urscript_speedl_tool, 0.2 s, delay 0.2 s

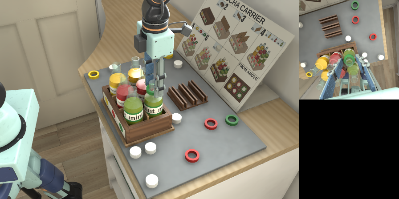R 14 557 666, 0 100 0, 43 0 -90, 49. Base. Camera 738, 0 68 73, 100 0 0

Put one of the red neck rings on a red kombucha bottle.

speedl(in_tool([0.012, 0.051, -0.126, 0.00, 0.00, 0.00]), a=5)
rq_move(164)
set_base([0.000, 0.000, 0.00])
